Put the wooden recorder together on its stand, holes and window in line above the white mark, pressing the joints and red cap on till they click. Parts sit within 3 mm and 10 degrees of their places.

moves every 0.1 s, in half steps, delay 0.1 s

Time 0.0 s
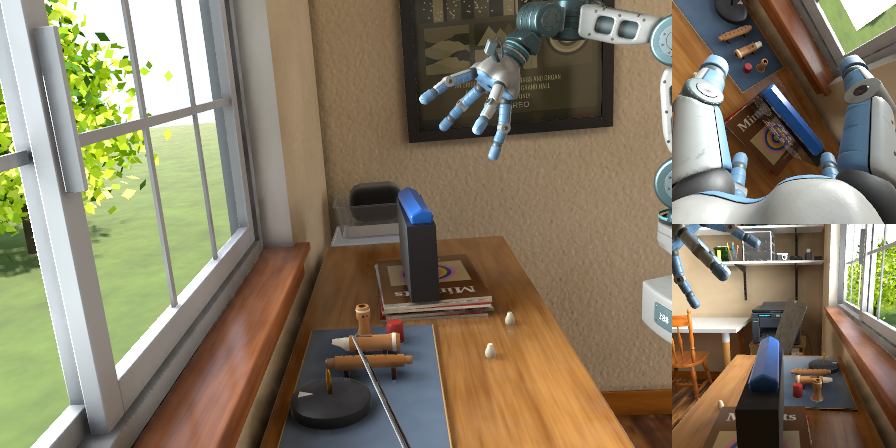C514 R559537575434573484481505598160t500407658i593500658m500593658r407500658e661505560

hold
B497500504
B491500515
B482499531
R502498498 B473499547
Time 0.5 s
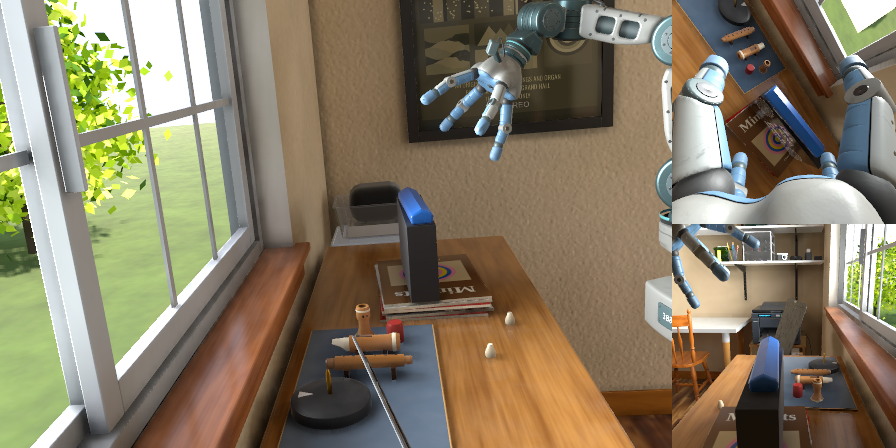C514 R561537571435573481477505597160t500407658i593500658m500593658r407500658e663505561

B465498557
B460498564
R500500500 B457497569
B457497571
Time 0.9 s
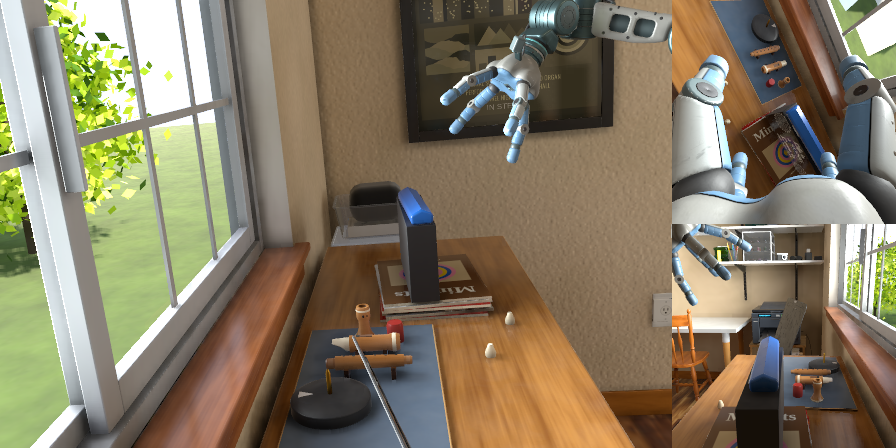C514 R567536557439573470461505592160t500407658i593500658m500593658r407500658e669505563

B458497569
B461498562
B466498553
B474499543
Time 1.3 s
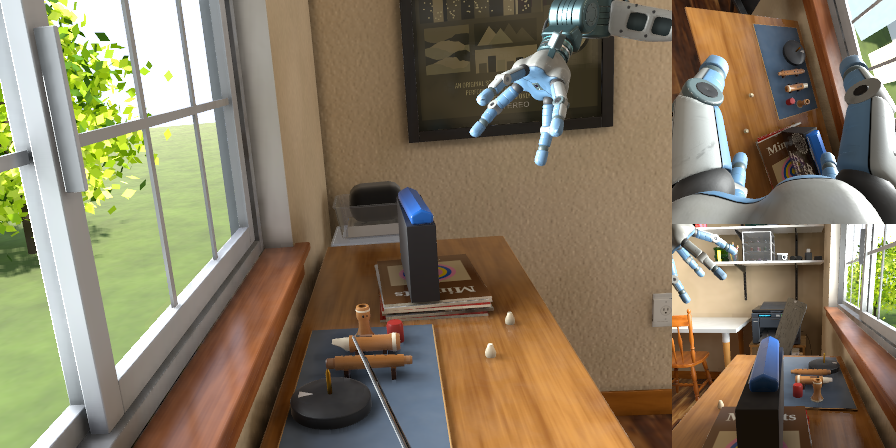C514 R580536539447573458442505581160t500407658i593500658m500593658r407500658e678505568

B482499529
R498502500 B491499513
B501500508
B511500518
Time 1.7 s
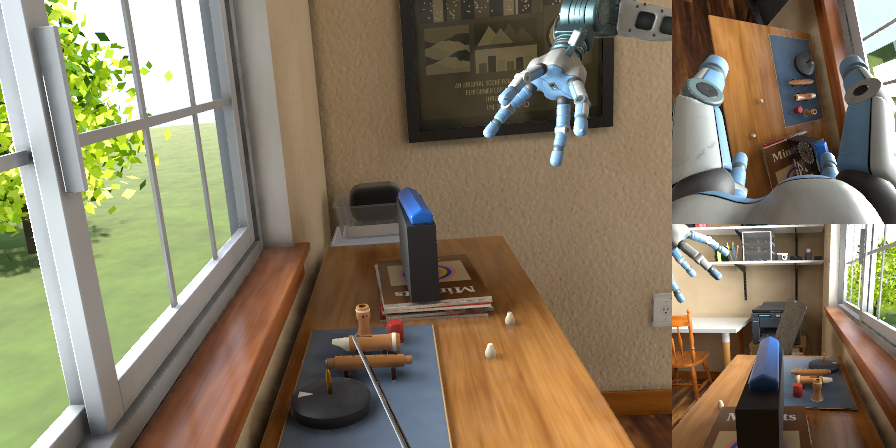C514 R584536535449573455437505578160t500407658i593500658m500593658r407500658e680505569

B520500536
B527501552
R498500496 B533502564
R500500496 B536502570
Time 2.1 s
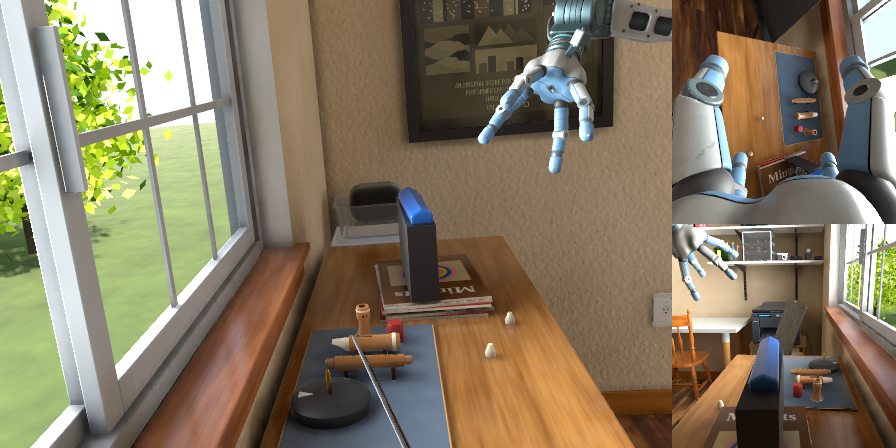C514 R579537514454573449429505570160t500407658i593500658m500593658r407500658e673505561

B538502570
B537502568
B533502562
B527502551
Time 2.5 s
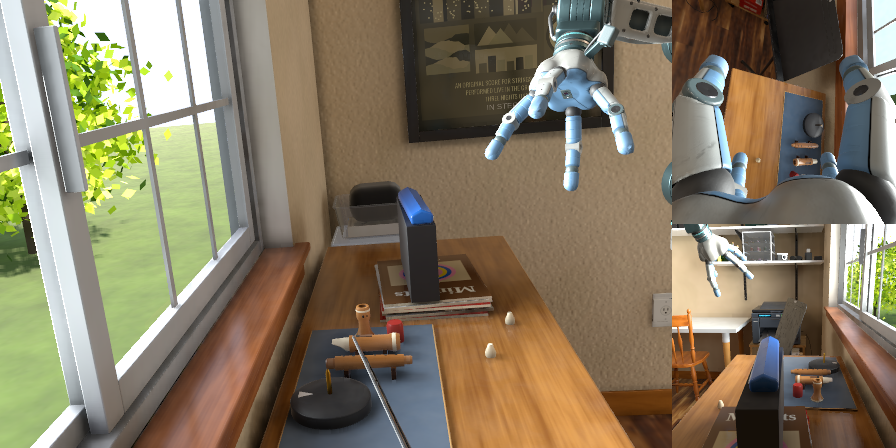C514 R576537475466573441416505554160t500407658i593500658m500593658r407500658e659505541

B519501536
R500498504 B511501518
B504500503
B502500491
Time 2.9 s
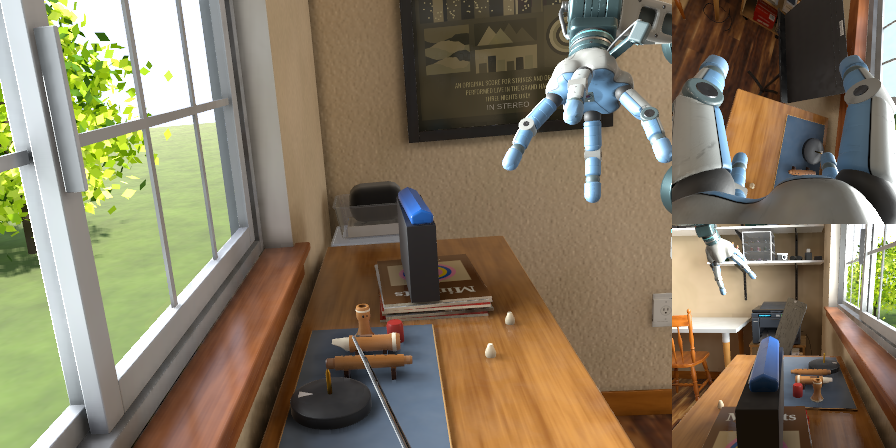C514 R578537457472573438412505546160t500407658i593500658m500593658r407500658e653505528

R500500502 B503500482
B506500474
B508500468
B509500461
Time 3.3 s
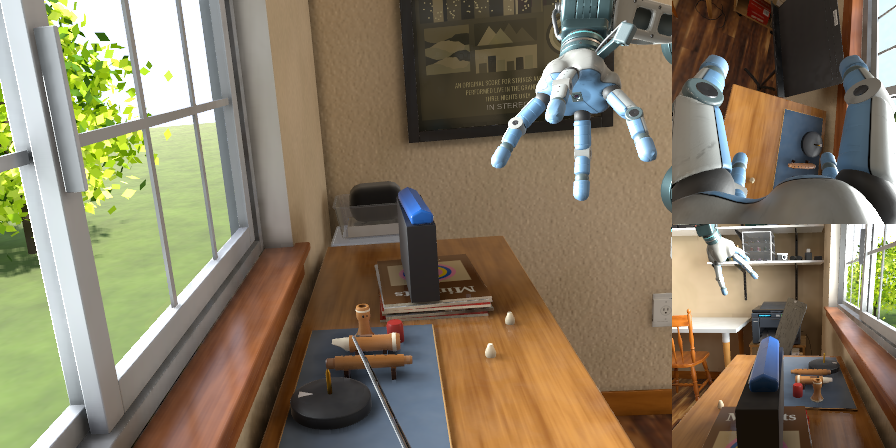C514 R573537464467573440415505553160t500407658i593500658m500593658r407500658e653505529

R500500502 B511500453
B513500446
B515500440
B516499435
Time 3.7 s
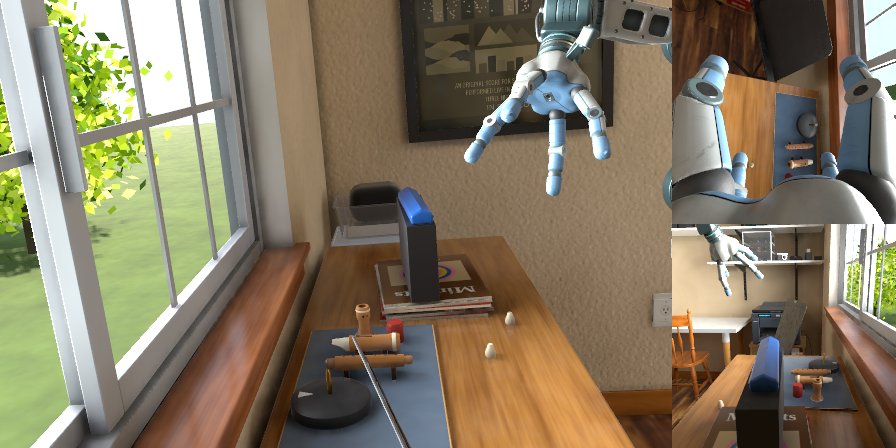C514 R564537479458573446424505565160t500407658i593500658m500593658r407500658e653505530

B517499430
B518499426
B519499423
R498500500 B520499419
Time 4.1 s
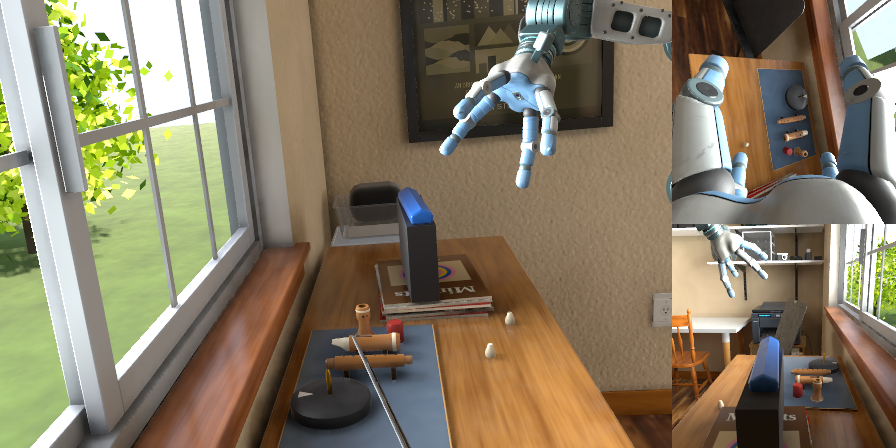C514 R556537501448573456440505580160t500407658i593500658m500593658r407500658e654505532

R500500502 B520499417
B520498416
B521498415
B521498416
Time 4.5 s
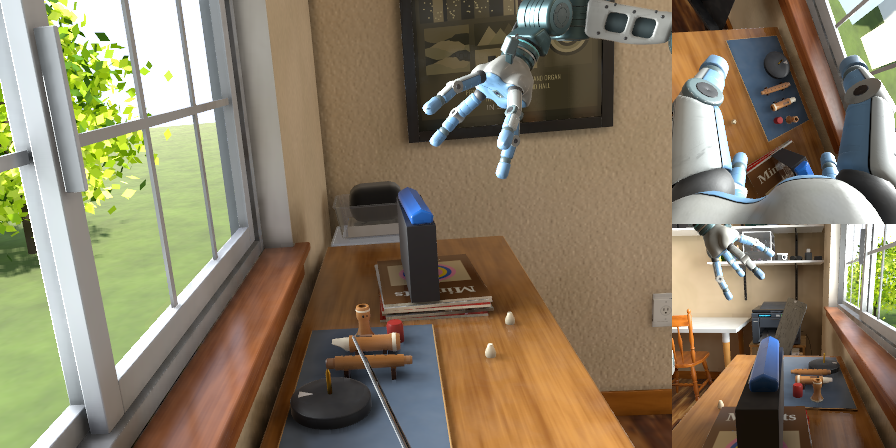C514 R553537525439573469459505591160t500407658i593500658m500593658r407500658e655505533

B520498419
B519498421
B519498425
B518499429
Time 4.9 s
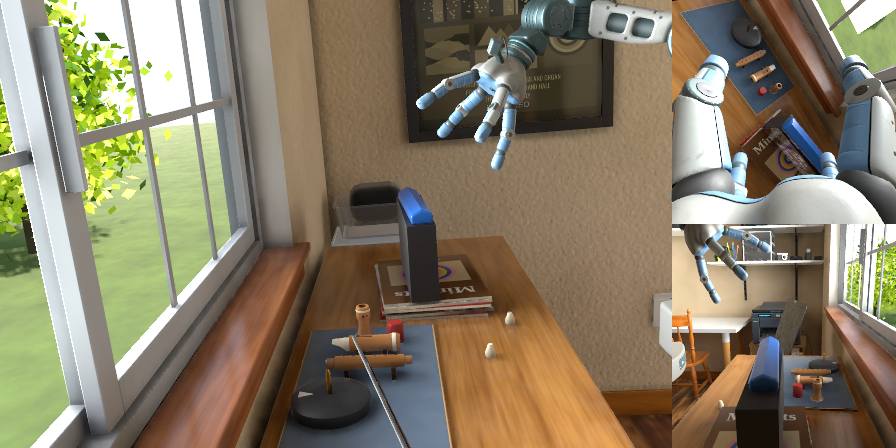C514 R556537555433573487486505599160t500407658i593500658m500593658r407500658e657505535

B517499434
B515499438
B514499443
R498500498 B512499450
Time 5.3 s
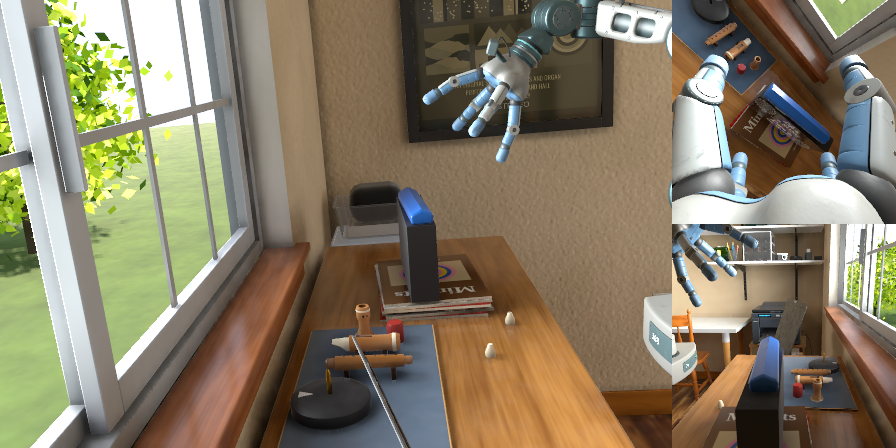C514 R563537574432573500505505600160t500407658i593500658m500593658r407500658e658505535

B511499457
B509499464
B507499472
B505499480
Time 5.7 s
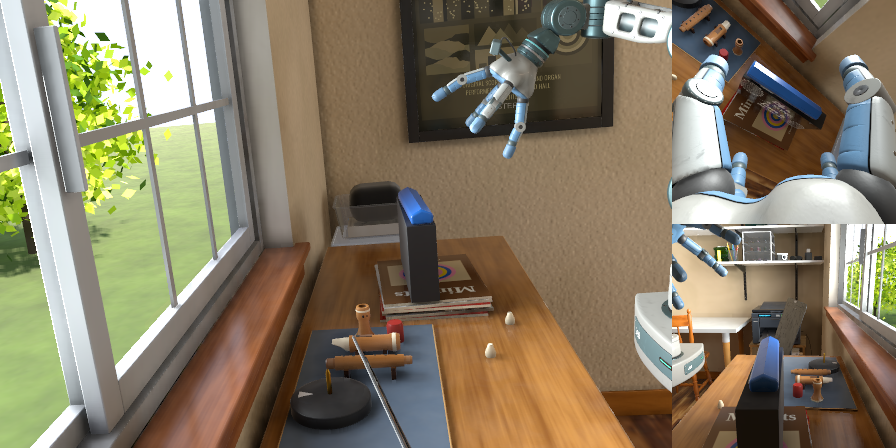C514 R569537585432573507516505599160t500407658i593500658m500593658r407500658e659505536

B503499488
R498500498
hold
hold
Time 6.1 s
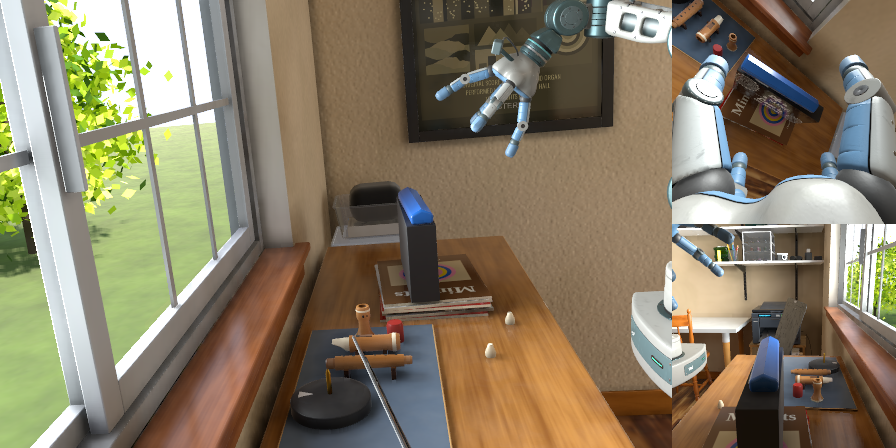C514 R570537586432573509518505598160t500407658i593500658m500593658r407500658e659505535

hold
B500500500
R500494500
R500480500e500482500
R500464500e500464500
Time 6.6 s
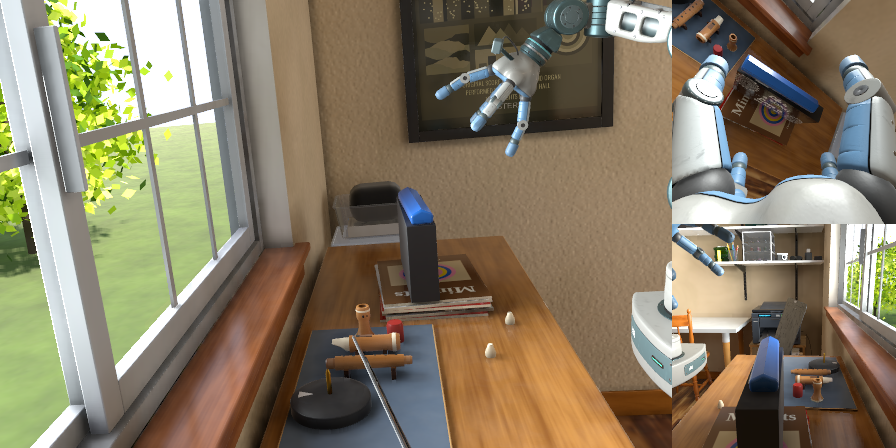C514 R570535586432573509518505598160t500407658i593500658m500593658r407500658e659503536

R500454500e500454500
R500458500e500456500
R500468500e502462498
R500484498
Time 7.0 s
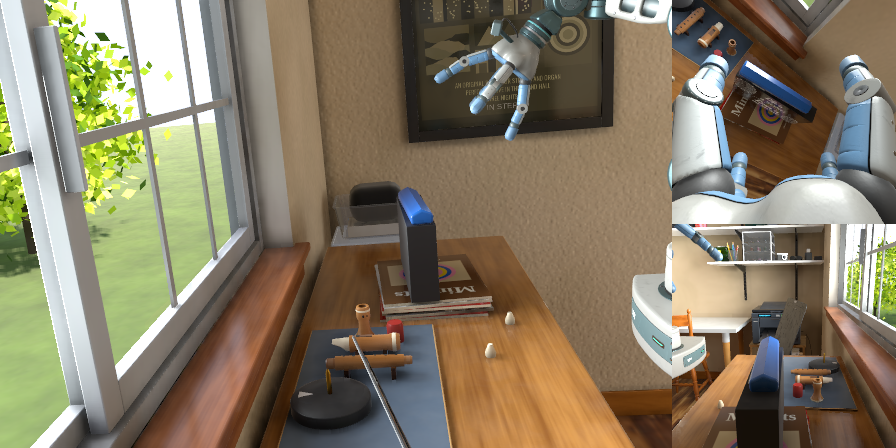C514 R570526586432573509518505598160t500407658i593500658m500593658r407500658e659494536

hold
hold
hold
hold
R468508524502500496500t500512500i488500500m500488500r512500500
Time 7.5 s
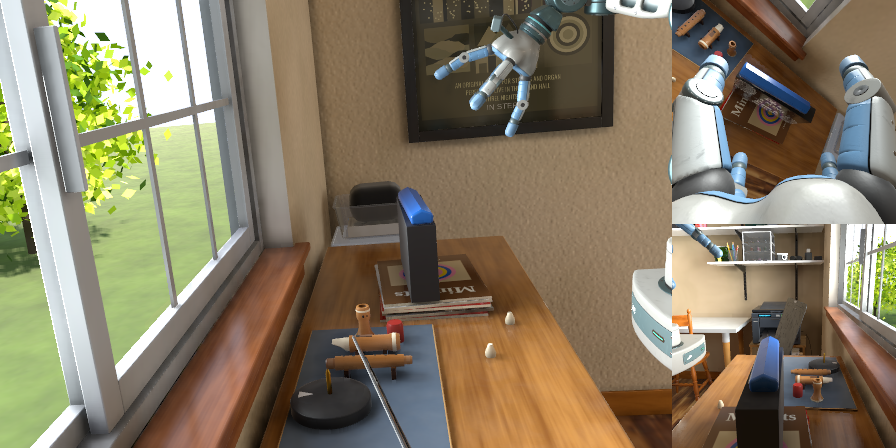C514 R570526586432573509518505598160t500407658i593500658m500593658r407500658e659494535

R434516548504500492500
R412522558504500488500t500511499i489500499m500489499r511500499
R414522550504502488500t500510499i490500499m500490499r510500499
R414520540504502490500t500512500i489500500m500489500r511500500
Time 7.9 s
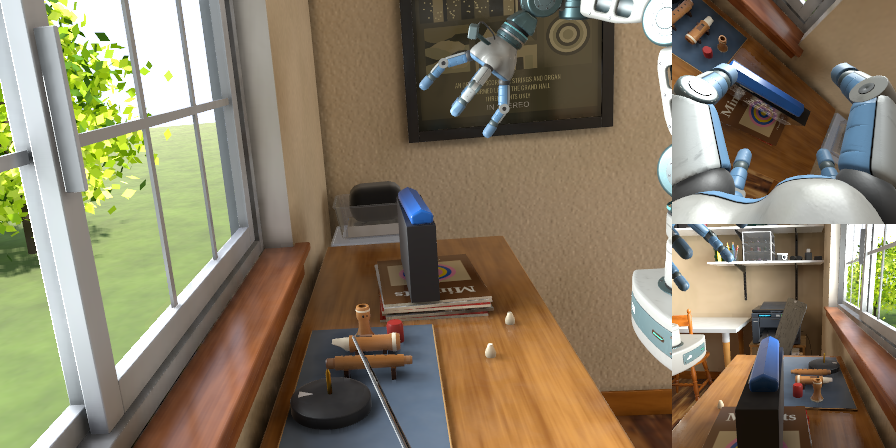C514 R559529594436577510518502598144t500419658i582500658m500582658r418500658e649495544

R408522532504500490500t500512500i488500500m500488500r512500500
R404526524506500488500t500513500i488500500m500488500r512500500
R404526514506500488500t500512500i488500500m500488500r512500500
R404526502504502488500t500512500i488500500m500488500r512500500
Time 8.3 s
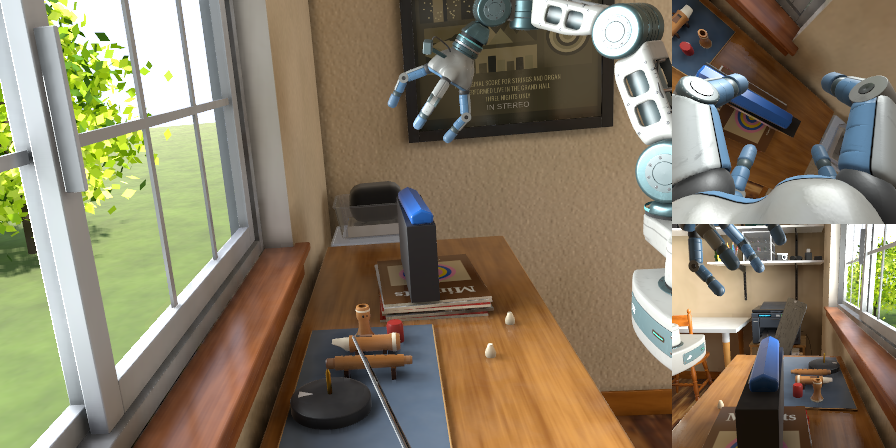C514 R538535602444582512518498598111t500436657i567500658m500567658r433500658e625500555

R404528496504502486500t500512500i488500500m500488500r512500500e406528516
R406530484504500486500t500512500i488500500m500488500r512500500
R410530472502498486500t500512500i488500500m500488500r512500500
R416532460502500486500t500512500i488500500m500488500r512500500
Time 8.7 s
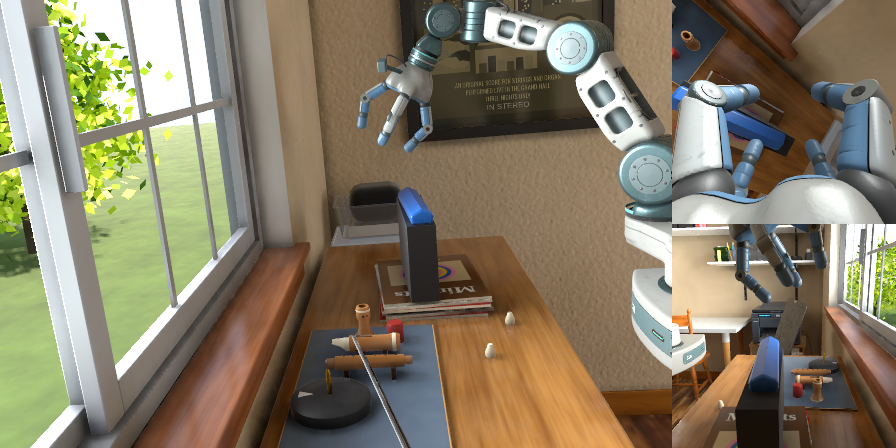C514 R519542600453587513517495598082t500452657i552500658m500552658r448500658e605506558

R418534450502500486500t500512500i488500500m500488500r512500500
R430534440502498486500t500505500i488500500m500488500r512500500
R436536434502498486500t500504500i494500500m500494500r506500500
R446538426500498486500i495500500m500495500r505500500
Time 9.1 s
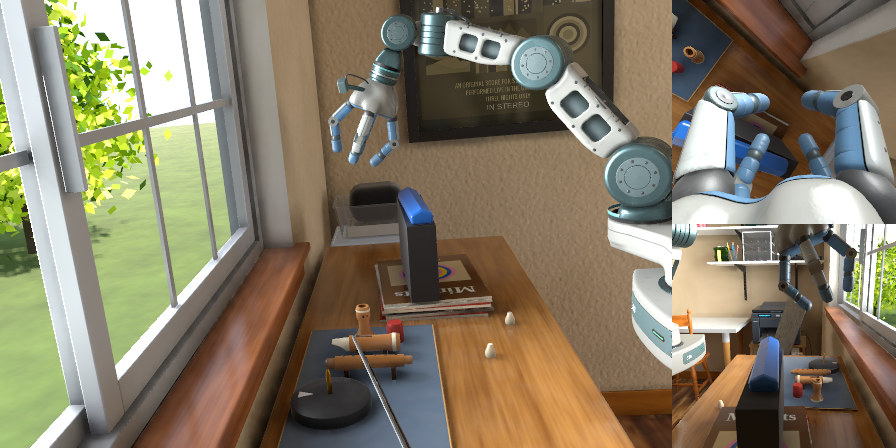C514 R504549591461591513516493599058t500463657i540500658m500540658r460500658e593509554

R456540420500498486500t500507498i491500497m500491497r509500497
R466542418500498486500t500501500i498500500m500498500r502500500
R476544416500498486500
R486548414498498484500
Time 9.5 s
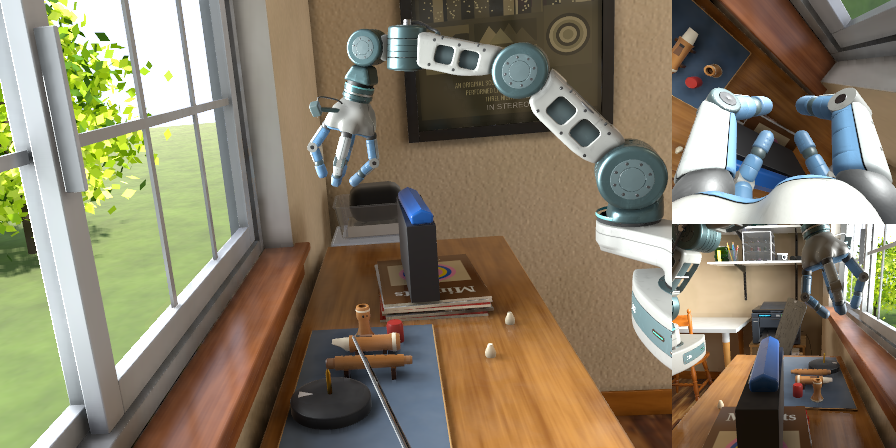C514 R494559572472595511513492599047t500467657i533500657m500533657r467500657e579511542

R494550414498498484500
R502554418496498486500e484506468
R510556422496496486500e492512476
R518562430494496484500
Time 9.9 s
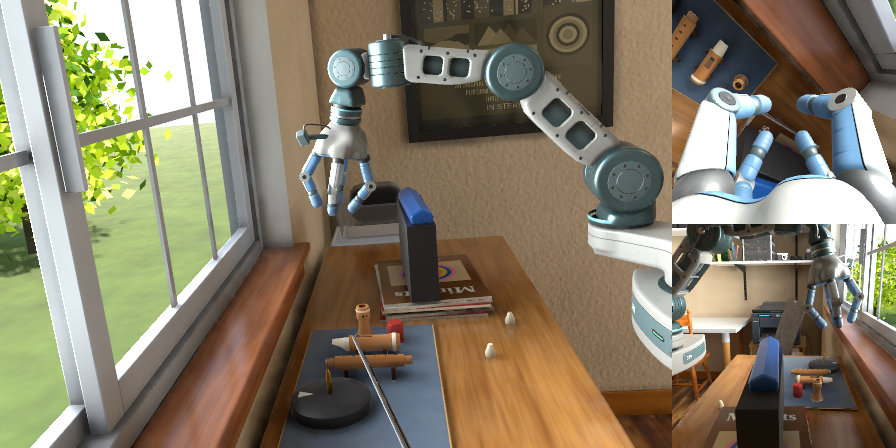C514 R493568556481598509511493599050t500466657i535500658m500535658r465500658e576511535

R520568436494496484500
R524580448494496484500
R526584464492496486500
R524590486492496486500
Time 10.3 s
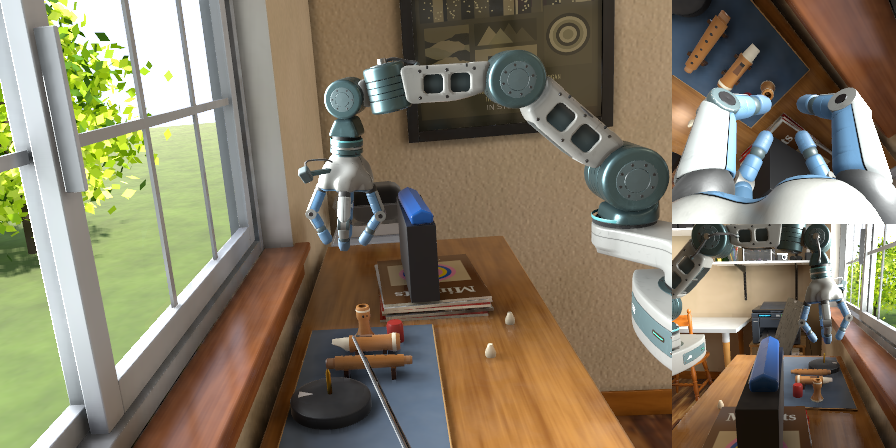C514 R498585542493600505507496600050t500466657i535500658m500535658r465500658e574515533

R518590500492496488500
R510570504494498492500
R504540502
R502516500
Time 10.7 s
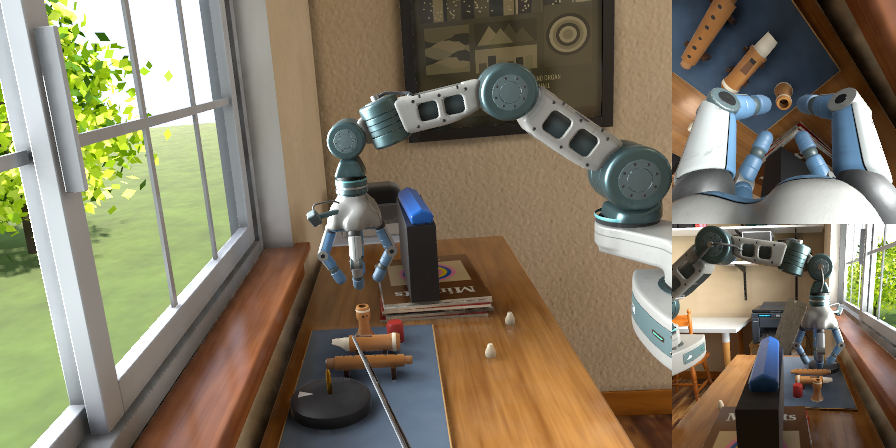C514 R502601541501600500505500600050t500466657i535500658m500535658r465500658e572520535

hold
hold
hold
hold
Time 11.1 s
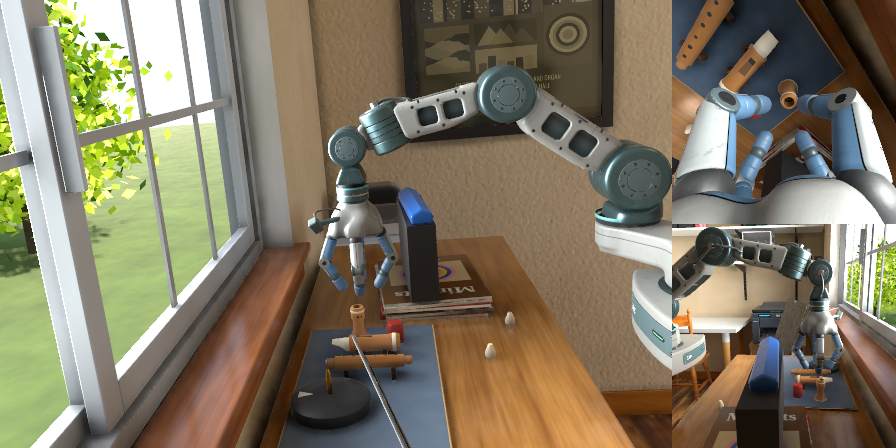C514 R502603541500600500505500600050t500466657i535500658m500535658r465500658e572520535

hold
R484506500500472500500
R468514500500442500500e472528498
R452526498500428500500e458542496
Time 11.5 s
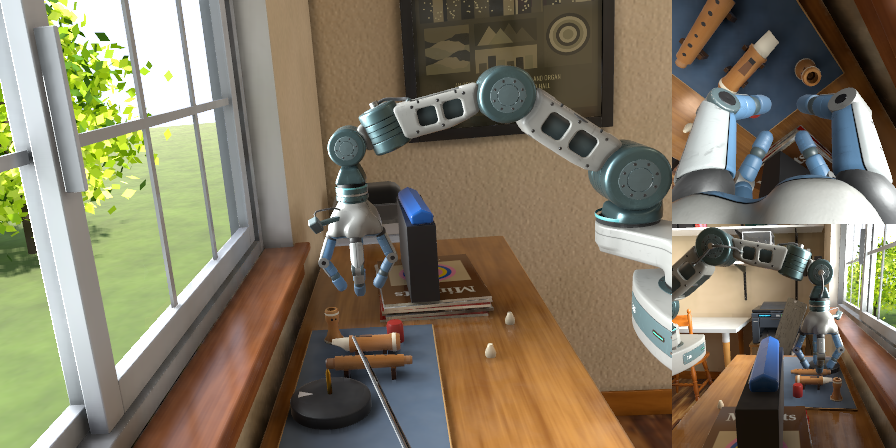C514 R501603541500600500498500600050t500466657i535500658m500535658r465500658e571521535

R444532498500430502500e450552496
R442538496500434502500
R452544496500440500500
R472540498500462500500
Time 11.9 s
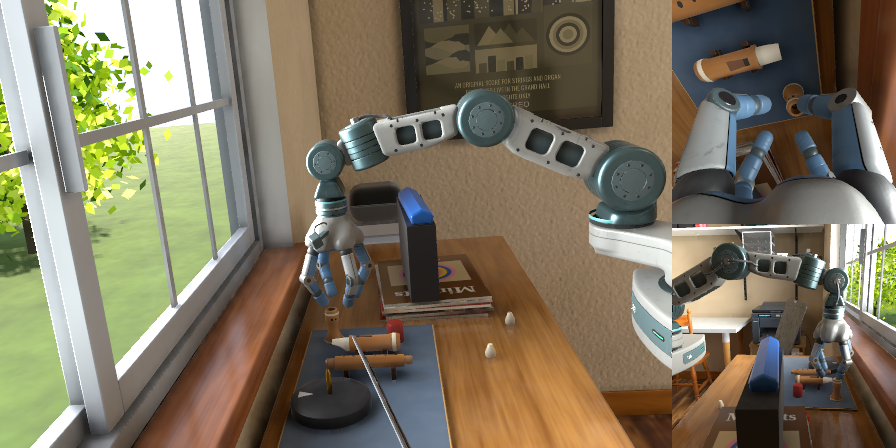C514 R489610541500600500445500583050t500466657i535500658m500535658r465500658e558533534

R490532500
R500524502
R502518500
R500510500
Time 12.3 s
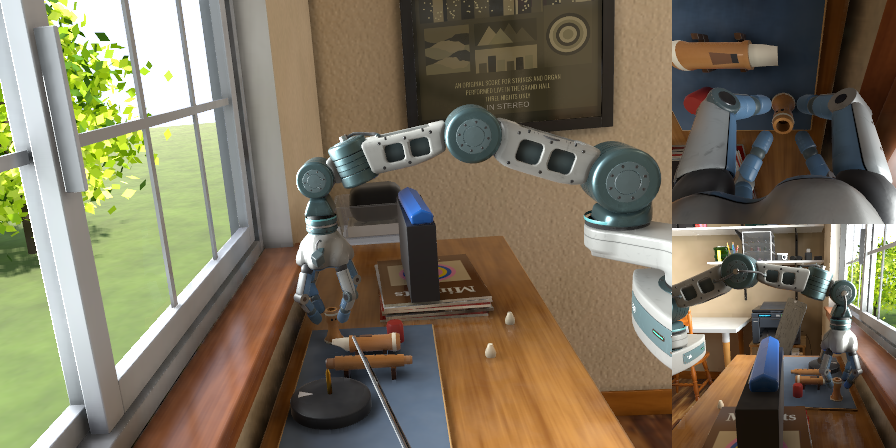C514 R486616541500600500436501576050t500466657i535500658m500535658r465500658e556536534

hold
hold
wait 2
Rt500505500i495500500m500495500r505500500
hold
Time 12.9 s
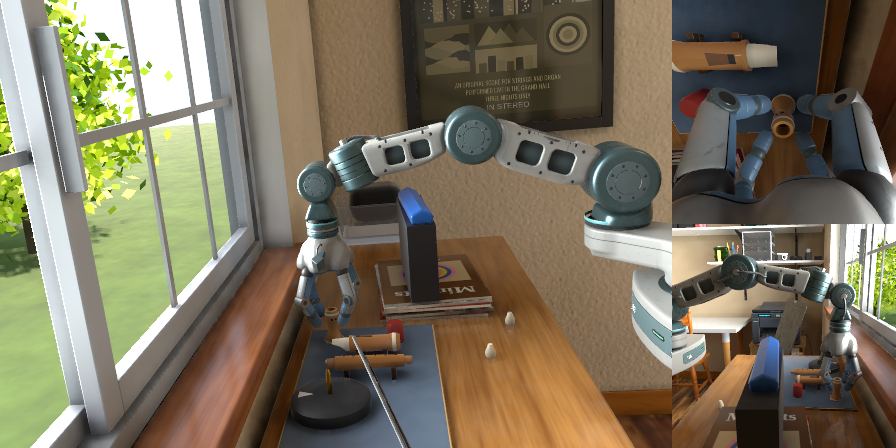C514 R486618541500600500436500577050t500466657i535500658m500535658r465500658e556536534

Rt500505500i495500500m500495500r505500500
Rt500505500i495500500m500495500r505500500
Rt500505500i495500500m500495500r505500500
Rt500505500i495500500m500495500r505500500
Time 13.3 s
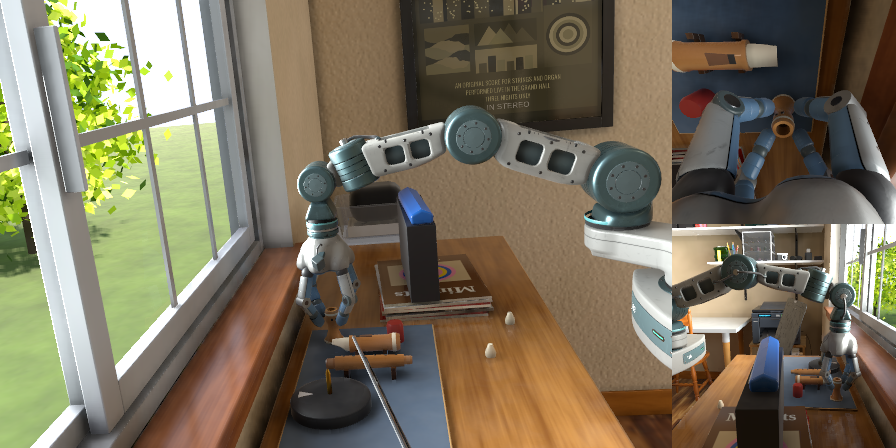C514 R486618541500600500436500577036t500473657i528500658m500528658r472500658e556536534

Rt500505500i495500500m500495500r505500500
Rt500505500i495500500m500495500r505500500
Rt500505500i495500500m500495500r505500500
Rt500505500i495500500m500495500r505500500
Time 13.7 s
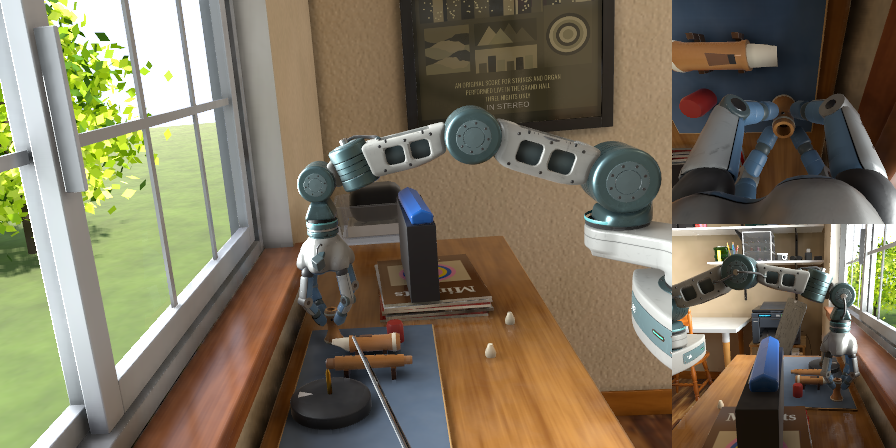C514 R486618541500600500436500577025t500479658i522500658m500523658r477500658e556536534

Rt500500499i497500500m500499500r501500500
Rt500506497i491500496m500490496r509500496
Rt500512494i483500491m500482491r518500491
Rt500516492i477500487m500476487r524500487
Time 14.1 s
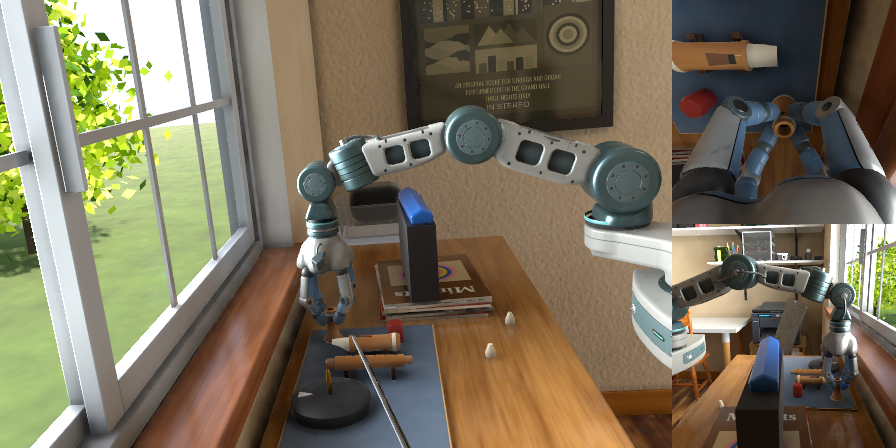C514 R486618541500600500436500577022t500480657i520500658m500521658r479500658e556536534

R500492500
R500480500i479500488m500477487
R500458490500494502500t500514493
R500432474500484502500
